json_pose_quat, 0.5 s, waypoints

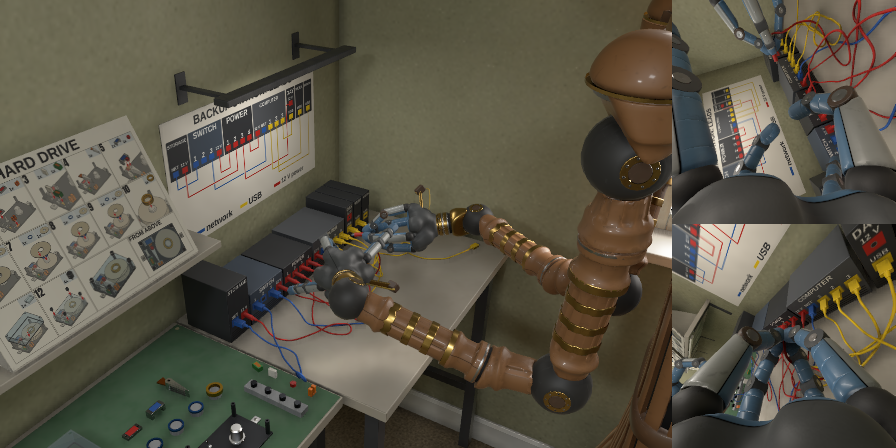R 695 -119 140, 89 40 -22, -25 3 -97, 0, tips 0 -10 179, 9 0 179, 1 10 179, -11 0 180. L 664 82 180, 54 -79 -28, -57 -10 -82, 25, tips 0 22 163, 145 0 159, 0 -23 163, -137 0 165. Base. Camera -12 1209 1011, 45 -74 -49, -85 -52 0
{"right": {"position": [0.695, -0.119, 0.140], "rotation": [0.547, -0.624, 0.467, -0.305], "gripper": 0.000, "thumb": [0.000, -0.010, 0.179], "index": [0.009, 0.000, 0.179], "middle": [0.001, 0.010, 0.179], "ring": [-0.011, 0.000, 0.180]}, "left": {"position": [0.664, 0.082, 0.180], "rotation": [0.016, -0.436, 0.672, -0.598], "gripper": 0.025, "thumb": [0.000, 0.022, 0.163], "index": [0.145, 0.000, 0.159], "middle": [0.000, -0.023, 0.163], "ring": [-0.137, 0.000, 0.165]}, "base": [0.000, 0.000, 0.000]}

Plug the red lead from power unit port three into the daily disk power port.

{"right": {"position": [0.729, -0.207, 0.135], "rotation": [0.360, -0.700, 0.371, -0.492], "thumb": [0.000, 0.009, 0.167], "index": [-0.018, 0.000, 0.161], "middle": [0.000, -0.017, 0.161], "ring": [0.017, 0.000, 0.160]}, "left": {"position": [0.664, 0.103, 0.209], "rotation": [-0.125, -0.698, 0.482, -0.514], "index": [0.146, 0.000, 0.157], "ring": [-0.145, 0.000, 0.159]}}
